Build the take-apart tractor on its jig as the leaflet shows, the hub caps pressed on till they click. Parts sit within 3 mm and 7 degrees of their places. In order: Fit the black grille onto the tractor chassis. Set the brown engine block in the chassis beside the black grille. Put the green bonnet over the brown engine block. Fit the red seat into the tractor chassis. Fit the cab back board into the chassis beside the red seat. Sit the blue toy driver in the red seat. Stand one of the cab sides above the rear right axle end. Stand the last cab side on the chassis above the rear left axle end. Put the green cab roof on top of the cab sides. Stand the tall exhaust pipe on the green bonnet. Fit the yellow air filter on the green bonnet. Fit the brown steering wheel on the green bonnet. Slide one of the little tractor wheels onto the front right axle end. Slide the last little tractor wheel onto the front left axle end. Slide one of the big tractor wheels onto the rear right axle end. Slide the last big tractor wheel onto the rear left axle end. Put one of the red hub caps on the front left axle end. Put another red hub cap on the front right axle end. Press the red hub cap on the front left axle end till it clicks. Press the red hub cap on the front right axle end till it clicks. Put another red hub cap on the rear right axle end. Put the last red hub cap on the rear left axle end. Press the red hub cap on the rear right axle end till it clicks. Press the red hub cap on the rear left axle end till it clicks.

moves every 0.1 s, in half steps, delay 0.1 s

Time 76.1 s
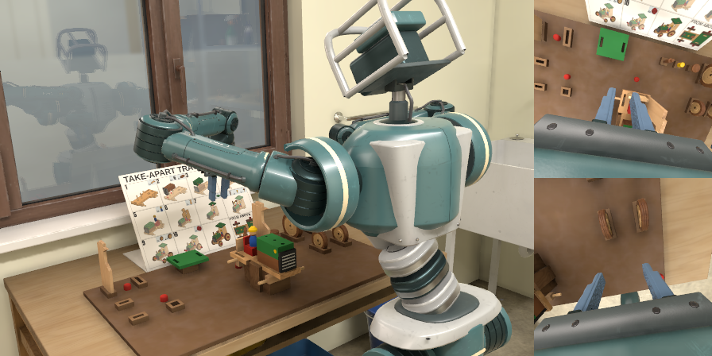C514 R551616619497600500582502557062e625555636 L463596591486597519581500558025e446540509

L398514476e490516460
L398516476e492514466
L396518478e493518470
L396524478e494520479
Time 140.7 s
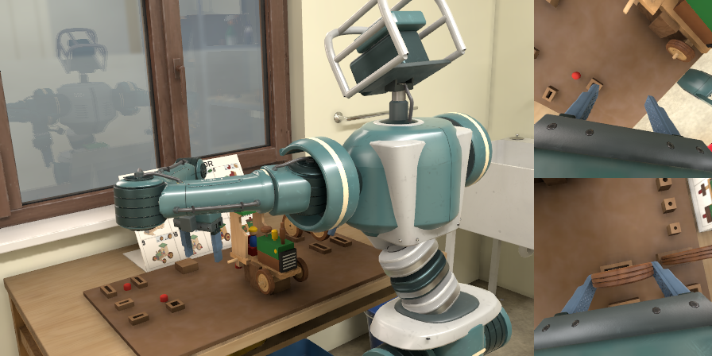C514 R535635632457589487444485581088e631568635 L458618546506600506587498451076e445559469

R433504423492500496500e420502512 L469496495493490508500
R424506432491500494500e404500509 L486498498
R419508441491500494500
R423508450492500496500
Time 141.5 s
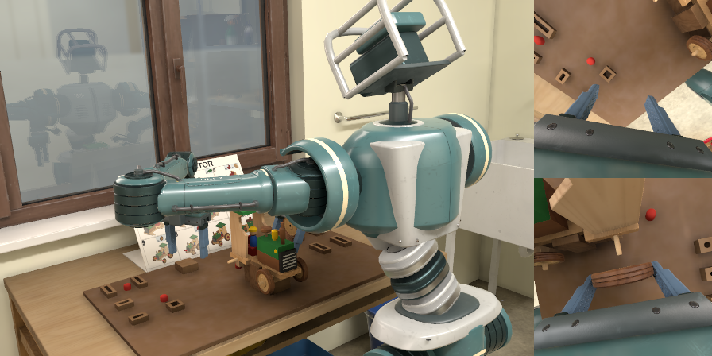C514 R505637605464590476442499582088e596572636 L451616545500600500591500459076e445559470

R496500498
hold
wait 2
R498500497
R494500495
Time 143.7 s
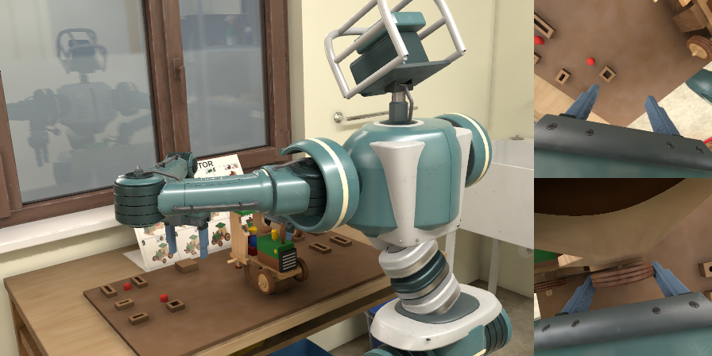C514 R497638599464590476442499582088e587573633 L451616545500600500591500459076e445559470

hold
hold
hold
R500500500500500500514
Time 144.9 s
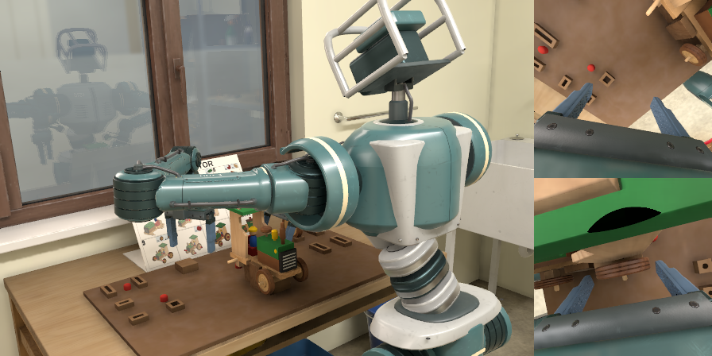C514 R499632600464590476443499582102e590570634 L454612551501600502590500456100e444557475

R591468535506524481500e562454513 L553444588513512498500e494470576
R598470534508528477500 L553448588512512496500e501466582
R601462535508530474500 L555452591512514499500
R598462534508530474500 L556460593512514499500
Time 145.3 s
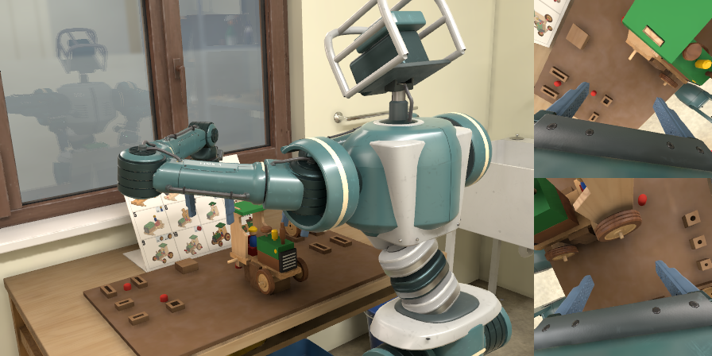C514 R517624607473595486458501591102e603560637 L465600569503599510585503448106e442550491

R601464535508530474500 L556464595513512498500
R599472533508528477500 L557472597513512498500
R593484531506526478500e558476491 L560480597513514498500e526484588
R576494526506522481500 L561492599513514498500e530488585
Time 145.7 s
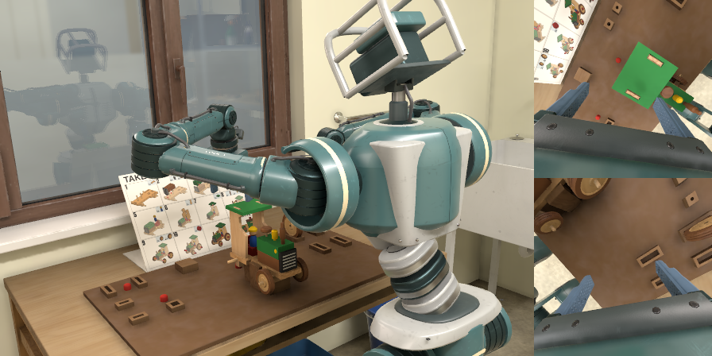C514 R538617615487599496479501598102e617553637 L477592590505598519580507441106e445546511

R552498519505514486500 L557502597513512498500e534498582
R530500510502508493500 L557514597513512498500e537506580
L557524597513514498500
L555536594513514498500
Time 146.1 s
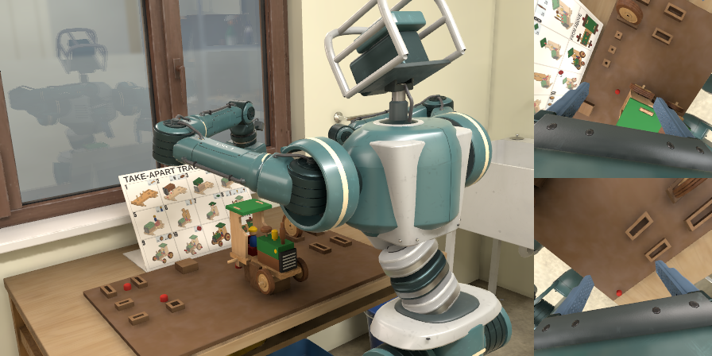C514 R551616619497600500491500600102e625551636 L490592611509596527574511434106e452545529

L552544591513512498500
L552552586513512498500
L550560585513512498500
L548566581514512499500e552542556
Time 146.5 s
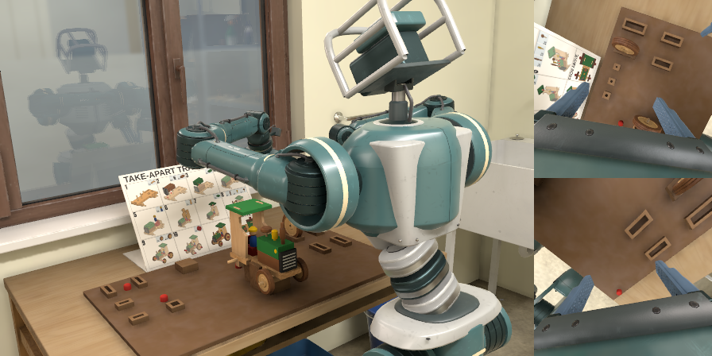C514 R551616619497600500492500600102e625551636 L502601632514593534567516428106e462552545

L546570578513514500500e557546553
L541568572512512499500e557546547
L538568564512510499500
L528556551510508500500
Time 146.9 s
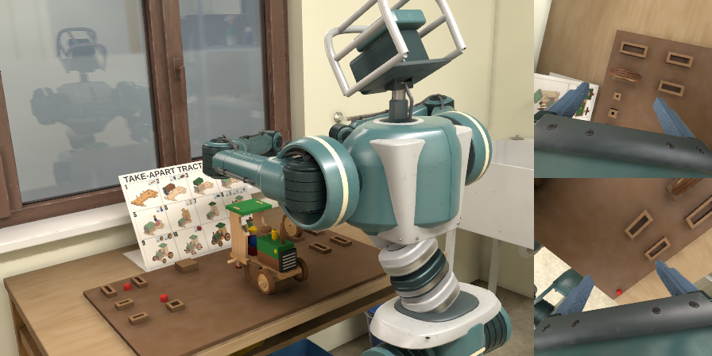C514 R551616619497600500492500600102e625551636 L512616649519590540560522423106e474562557

L519536536507506500500
L507520520
L500510507
L498502501
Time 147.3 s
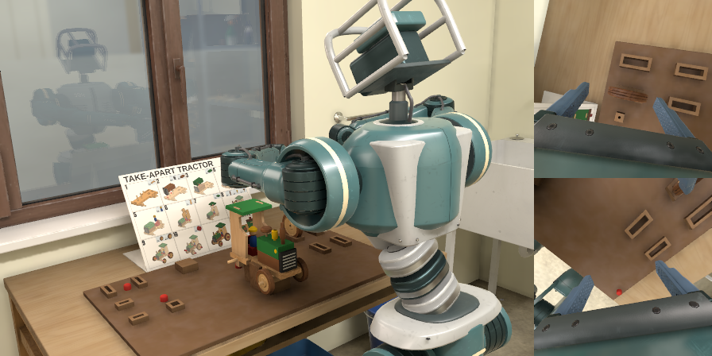C514 R551616619497600500492500600102e625551636 L517624657521588543557525422106e483569562

hold
hold
L500516500
L500534500
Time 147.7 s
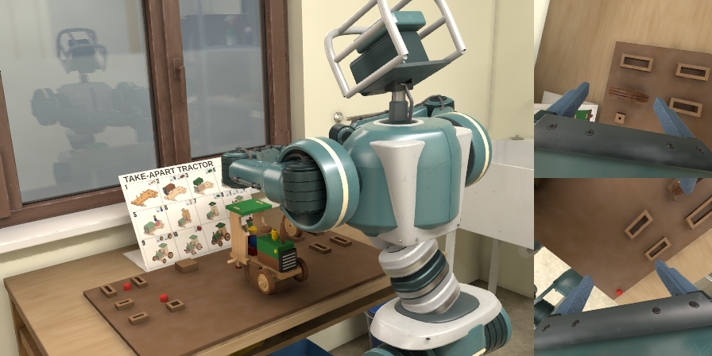C514 R551616619497600500492500600102e625551636 L517625657521587544557526422106e483569562

L500546500
L498546501
L500546500
L500544500
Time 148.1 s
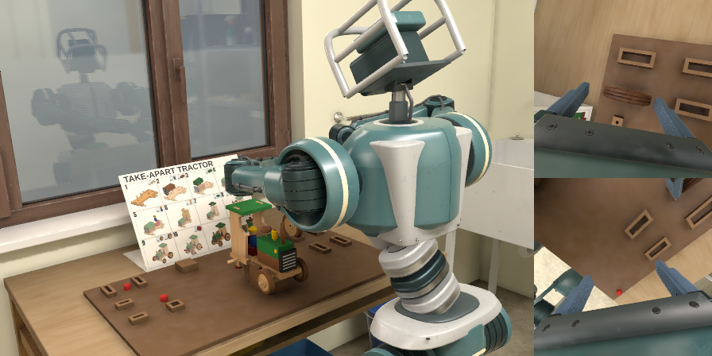C514 R551616619497600500492500600102e625551636 L517634658521588544557526422106e484574562

L500536500
L500526500
L500514500
L500506500
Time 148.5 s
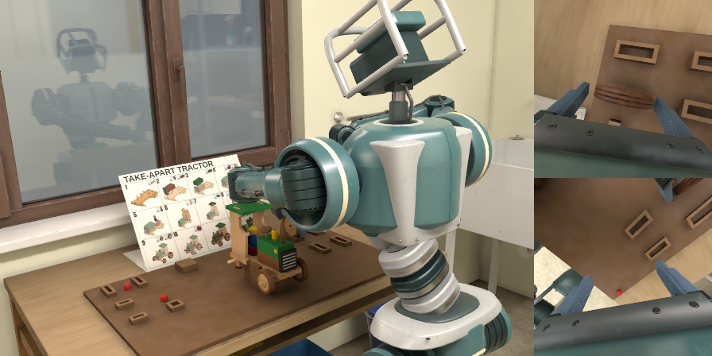C514 R551616619497600500492500600102e625551636 L517641658521588544557526422106e486579562

L500504500
hold
hold
L500500500500502500472
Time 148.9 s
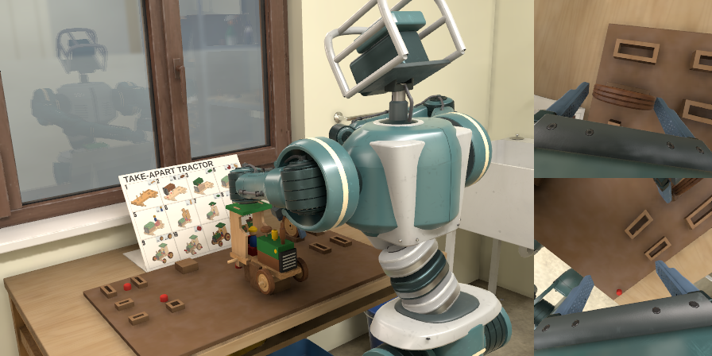C514 R551616619497600500492500600102e625551636 L517642658521588544557526422106e487579562

hold
hold
hold
hold
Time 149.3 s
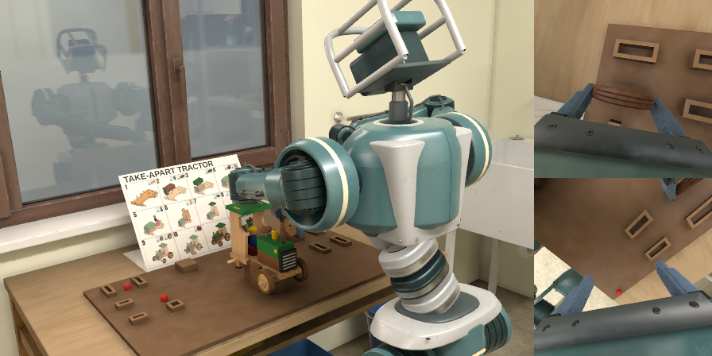C514 R551616619497600500492500600102e625551636 L517642658521588544556526421089e487580562

hold
L500496500
L500482500e494480502
L498464497e483472498
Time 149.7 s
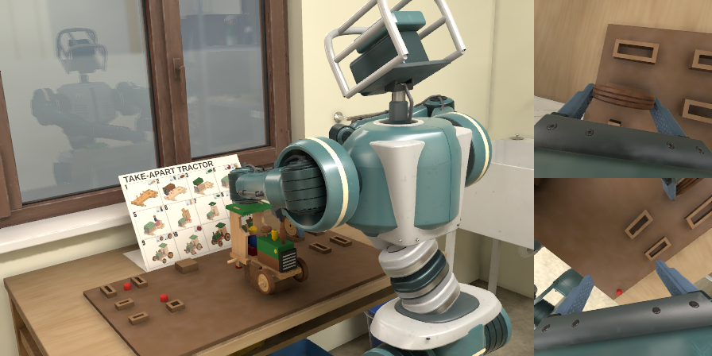C514 R551616619497600500492500600102e625551636 L517642657521588543556525421088e487579562

L488444484
L479432468499500498500
L469424451498500497500
L463422440495500496500
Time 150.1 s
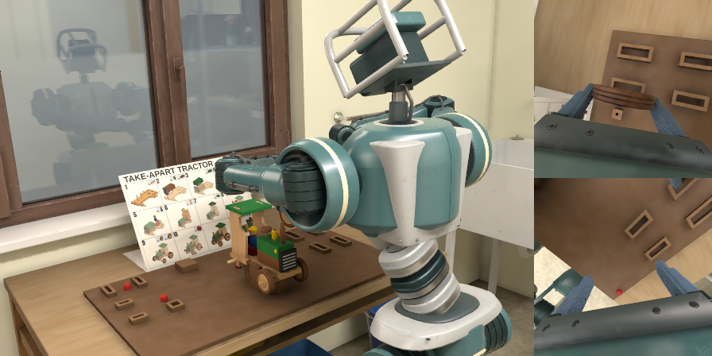C514 R551616619497600500492500600102e625551636 L514629653521587543556525421088e479572559

L459422435495500496500e431450451
L461424434495500496500
L458422434495500496500
L458422434495500496500
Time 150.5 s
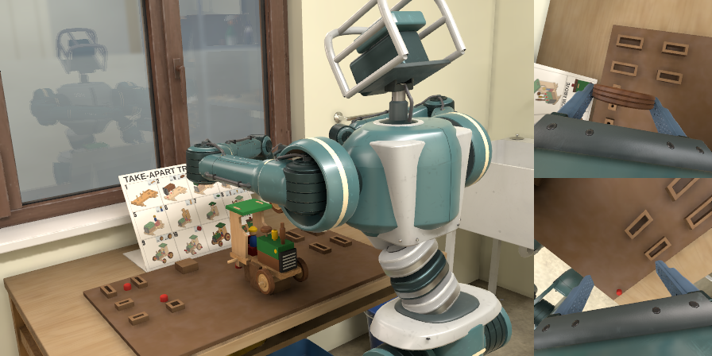C514 R551616619497600500492500600102e625551636 L505612638523588541557521421088e464562549

L457424432495500496500
L457428432e459462438
L455432429495500496500
L454436425493500498500
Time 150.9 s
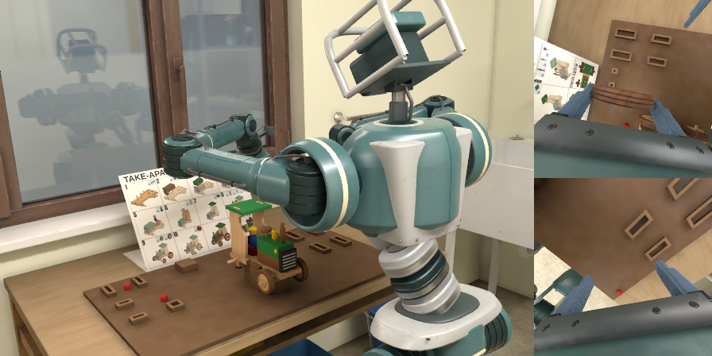C514 R551616619497600500492500600102e625551636 L496596624525589539558518421088e454554535

L452442421495502496500
L448450419495502496500
L445460416495500496500e472490419
L446470413496500498500e474496412
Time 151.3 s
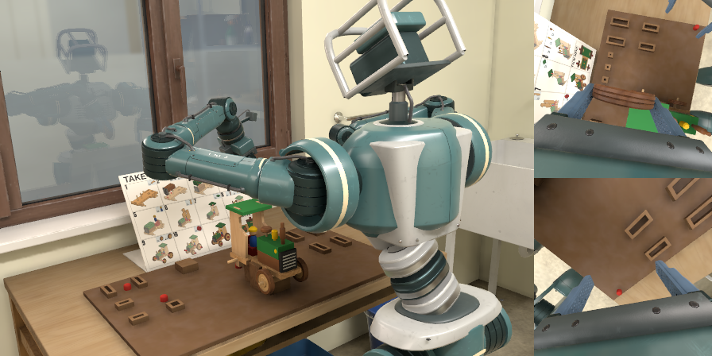C514 R551616619497600500492500600102e625551636 L486584606527589535558514420088e447551519

L443490410495500496500e479506411
L443510410493500498500
L448538419493500498500
L457564432495500496500
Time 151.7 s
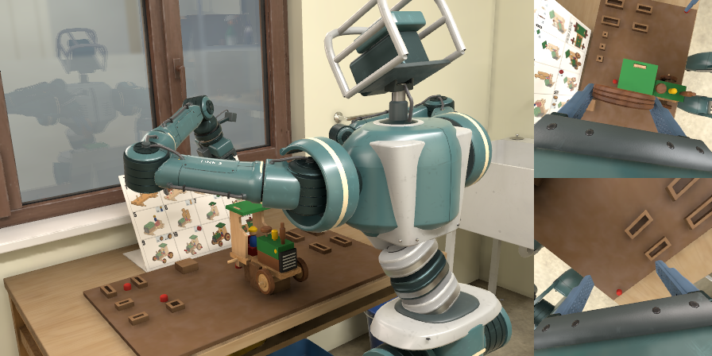C514 R551616619497600500492500600102e625551636 L474583587529590533558510420088e442551500

L467586449494500495500
L478598464495502496500
L486606478495502496500e501526474
L492608486496500498500e499524488
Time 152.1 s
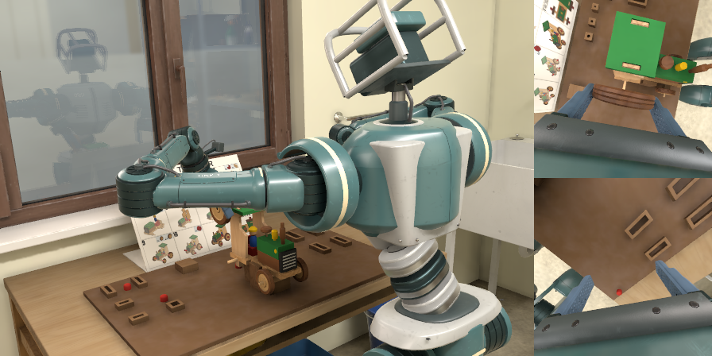C514 R551616619497600500492500600102e625551636 L468603576532590529558505419088e442560487

L495606494496498498500
L499606496496500498500
L499598498496500498500
L500584500
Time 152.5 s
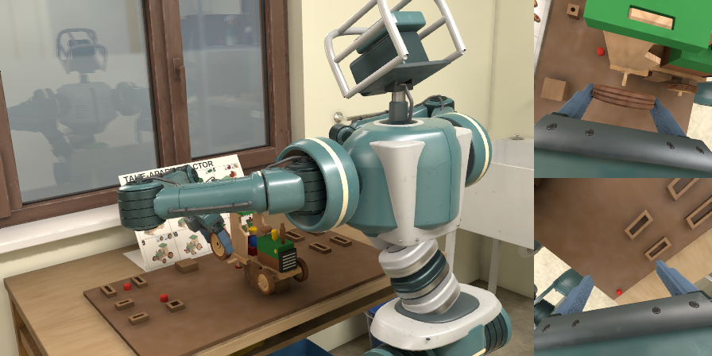C514 R551616619497600500492500600102e625551636 L467626575534590526558501419088e442566486

L500560500497500500500
L500538500
L500518500
hold
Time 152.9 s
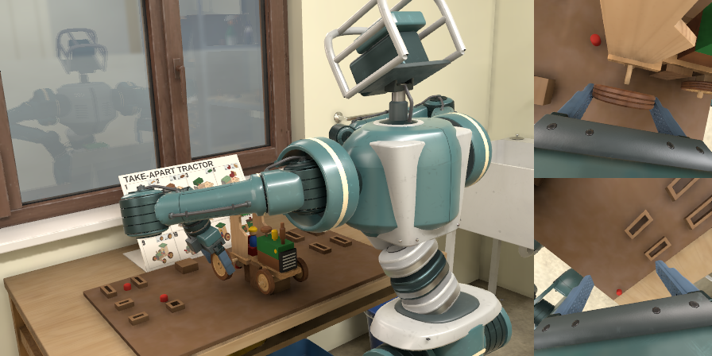C514 R551616619497600500492500600102e625551636 L467638575534591524558500419088e442571488

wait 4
L500498500
hold
hold
hold
L504500502
L508500504
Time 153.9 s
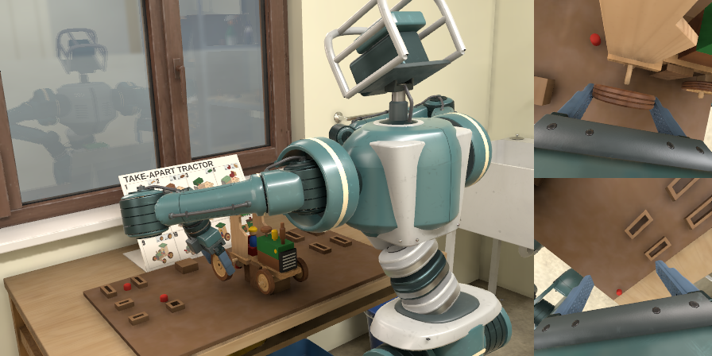C514 R551616619497600500492500600102e625551636 L467638575534591524558500419088e442571488

L511500504502498499500
L509500506
L509500506500500500500
L509500506
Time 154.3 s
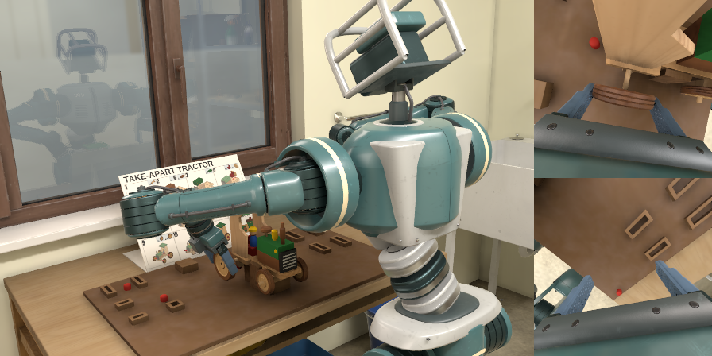C514 R551616619497600500492500600102e625551636 L469638576535590525559500419088e442572489

L509500506
L509498506
L510500507
L510500507
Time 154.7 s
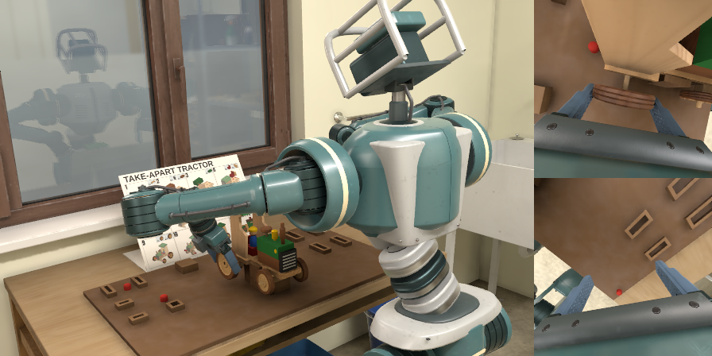C514 R551616619497600500492500600102e625551636 L471638577534591525559500419088e442572491

L509500506e500496510
L508498507e500496510
L508498507e499496506
L509500506
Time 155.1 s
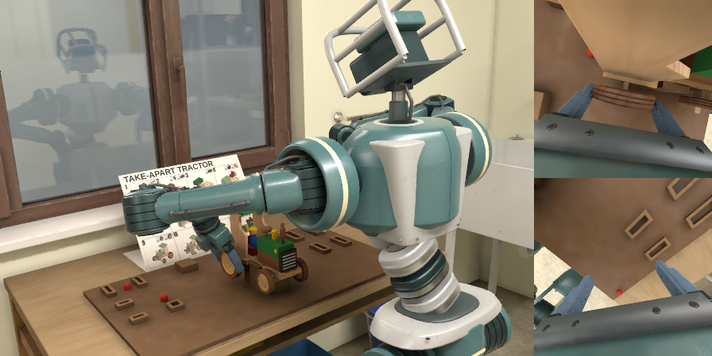C514 R551616619497600500492500600102e625551636 L473638579534591525559500419088e442572493

L509500506
L506500505
L505500504
hold
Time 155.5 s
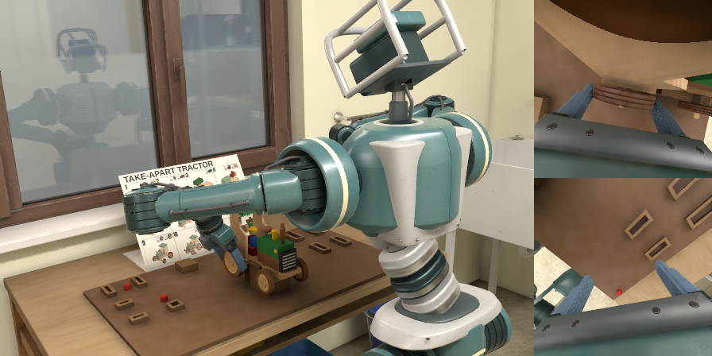C514 R551616619497600500492500600102e625551636 L475638580534590525559500419088e442571494

hold
hold
hold
hold
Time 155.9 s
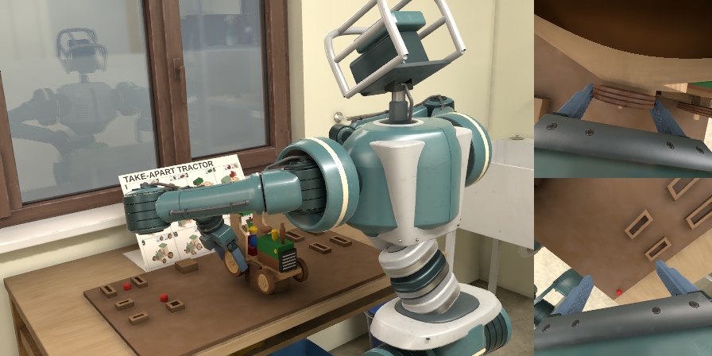C514 R551616619497600500492500600102e625551636 L475638581534590525559500419088e442572495

hold
hold
hold
L500500500500500500514
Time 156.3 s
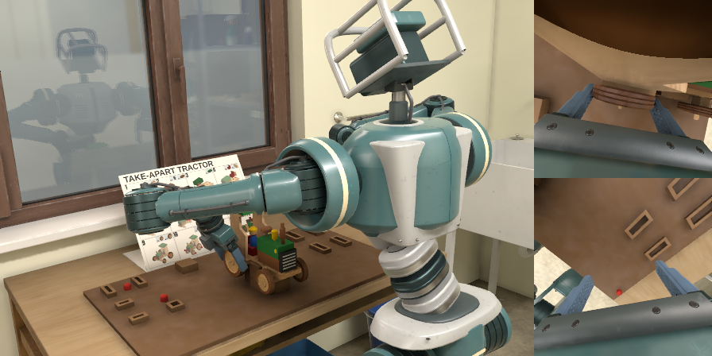C514 R551616619497600500492500600102e625551636 L475638580534590525559500419088e442572495

hold
hold
hold
R501496502500504500500 L495490496
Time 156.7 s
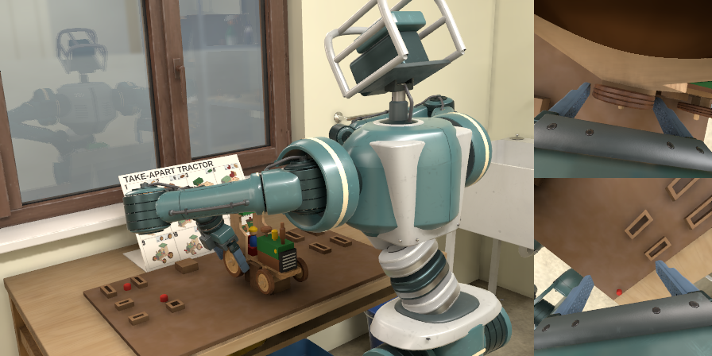C514 R551616619497600500492500600102e625551636 L475638580534590525559500419102e442572495

R505490504500510500500 L488472491
R511478504500516500500 L486454488498494501500
R516466505500524500500 L488446484494484502500
R519460508500532500500 L491444484490474503500
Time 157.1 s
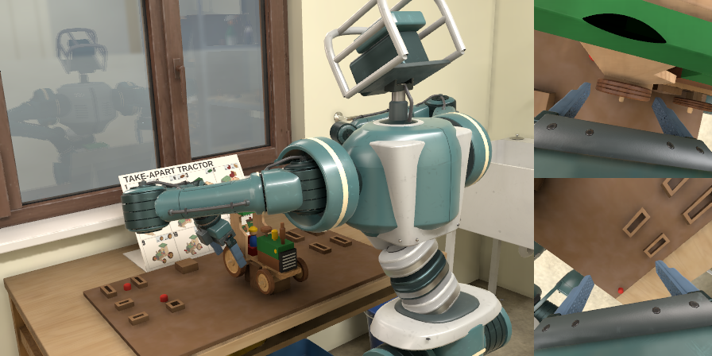C514 R552614620497600500498500600102e626550635 L473633579534591525560500420102e442570492

R519458508500534500500 L496452485488468504500
R519458508499534498500 L498458484488466504500
R520458510499534498500 L498458484486464505500
R520460510500534500500 L498458484486464505500
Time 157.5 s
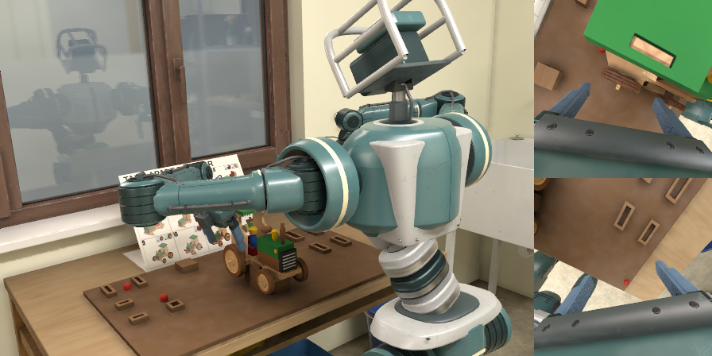C514 R556604622497600500523501597102e632547634 L472622575526594524577496436102e441565488

R523462511500534500500 L501460484486466505500e501472502
R523470511502532499500 L500460483486466505500
R524478512502528499500 L500458483485464504500
R520488510499522498500 L501460482487464502500
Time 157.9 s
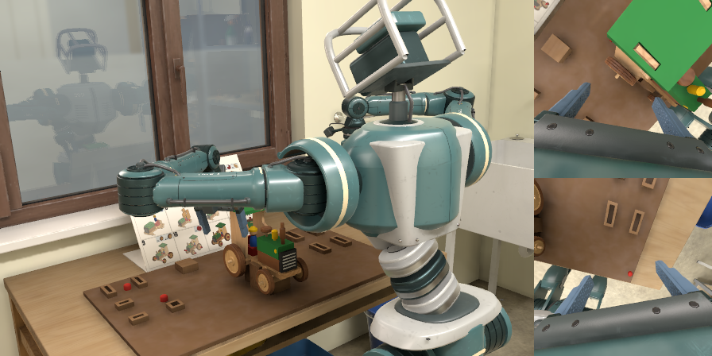C514 R561596624497600500547501588102e637545631 L471613572516597520591494459102e441559488

R516494508499514498500 L501460482488464504500
R509500506500508500500 L501460482486466505500
L500460480486464505500
L501464477486464505500
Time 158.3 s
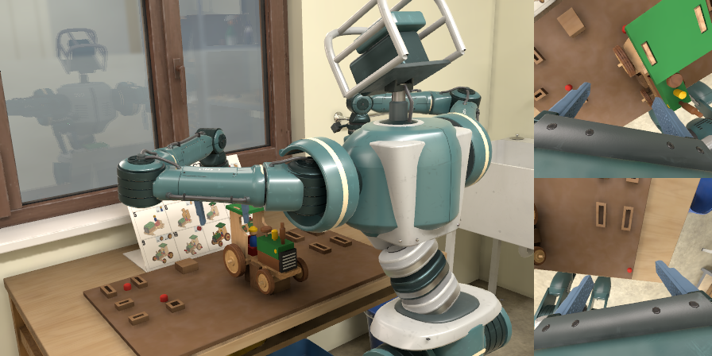C514 R564594626498600500557501582102e640546630 L472604567508599514599494486102e442555489

L501468474486466505500
L503474473488466504500
L504482472490468503500e503482498
L503490473490476503500
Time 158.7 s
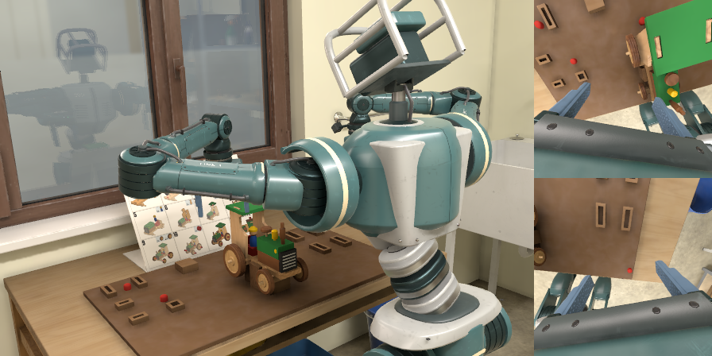C514 R565595626497600500558501582102e640546630 L472596562502600505599498513102e442551490

L503496480493484500500
R500500500 L502500489496490501500
hold
hold
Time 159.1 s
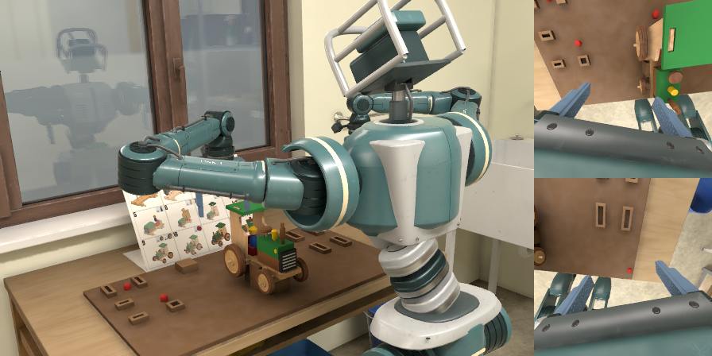C514 R565595626498600500558501582102e640545630 L473595558500600500596500527102e442549489

L500500500
hold
B500501500
B500505500
B500510500
B500516500
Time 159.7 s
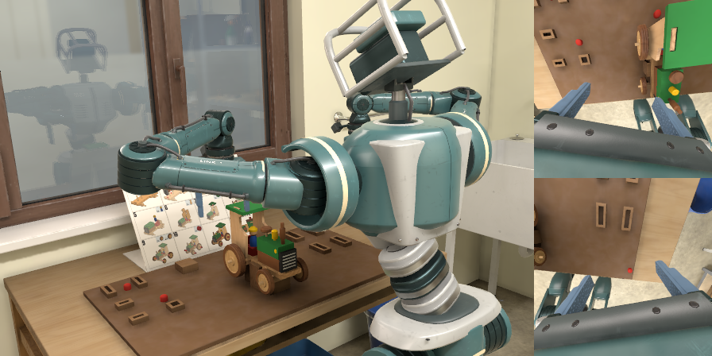C514 R564595626497600500558501582102e640545630 L472595557500600500596500527102e442549489

B500521500
B500525500
B500529501
B500532501
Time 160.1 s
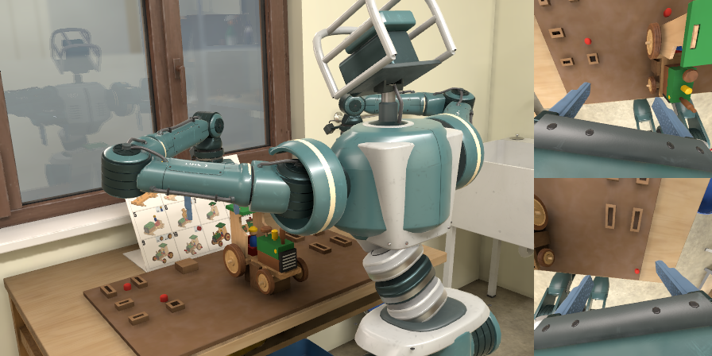C514 R557595621497600500558501582102e633545625 L465595552500600500596500527102e435549484

B500534500
B500535500
B500536500
B501536500
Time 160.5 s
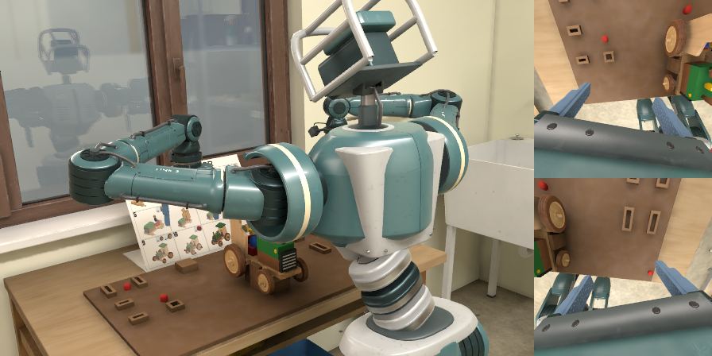C514 R545595612497600500557501582102e621545616 L453595543500600500596500527102e423549475

B501535501
B500533501
B500530500
B500527500
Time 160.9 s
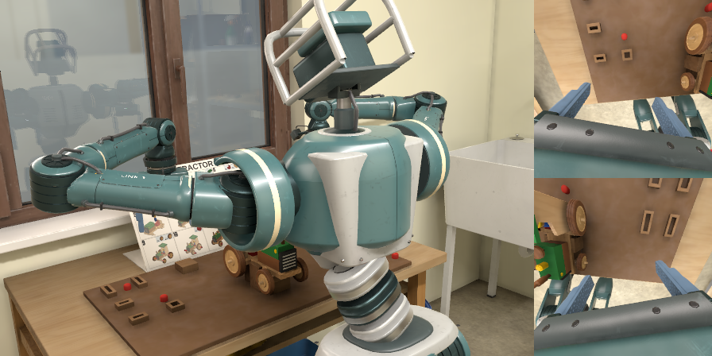C514 R532595603498600500557501582102e608545608 L440595534500600500596500527102e410549466

B500523500
B500518500
B500513500
B500508500
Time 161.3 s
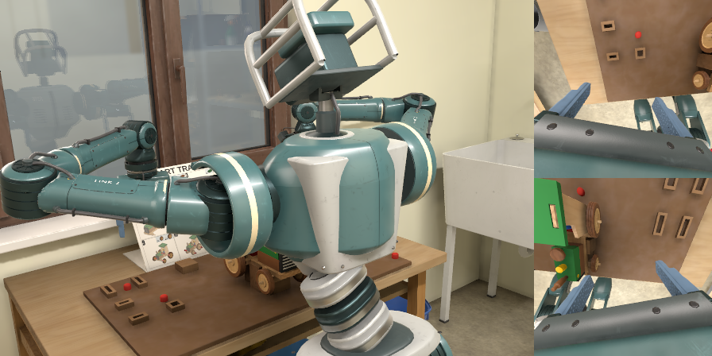C514 R524595597498600500557501582102e600545602 L432595528500600500596500527102e402549460

hold
hold
hold
hold
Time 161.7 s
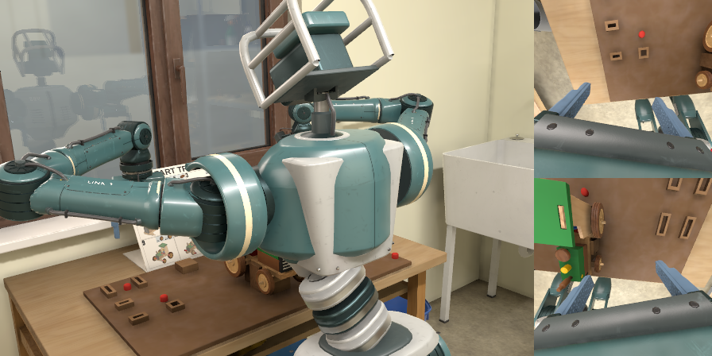C514 R522595596498600500557501582102e598545601 L430595527500600500596500527102e400549459

hold
R515512504498498494460 L502502509496506501460
R535524507494494489460 L502504519492512503460
R556540511492490483460 L503510528486518505460
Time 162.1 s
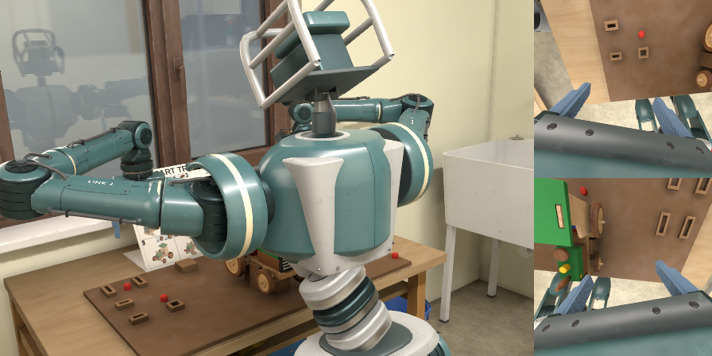C514 R523596596499600500557501582099e598546601 L430595528500600499597501526098e400549460

R572552514492488479460 L503518530482524506460
R581558515489486476460 L503528530480528507460
R584558515488484474462 L500534527482530509463
R584558515490484473500 L499538523480530507500
